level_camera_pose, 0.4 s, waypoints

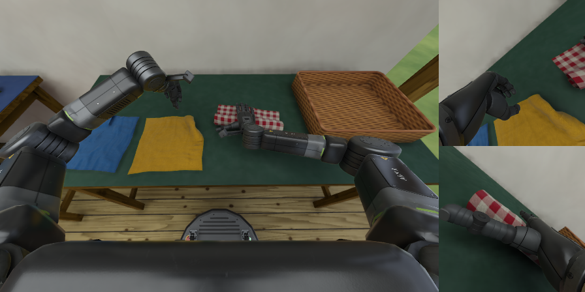R 97 555 455, -1 93 36, 0 -36 93, 96, tips 122 1 31, 27 146 94, 4 153 102, -18 145 97, -40 123 85. L -170 415 461, 0 100 0, -1 0 -100, 25, tips 15 -27 125, 21 -66 125, 4 -66 125, -13 -67 121, -28 -69 109. Base. Head 0 54. Camera 1331, 0 85 52, 100 0 0
R524639364499593536500464593096t500500500i500500500m500500500r500500500l500500500 L458604365500600500499500400025t500500500i500500500m500500500r500500500l500500500 B500500500 E500500

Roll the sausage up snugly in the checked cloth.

R524639363499593536500464593096m500500501l500500499 L458604365500600500499500400024l501500500
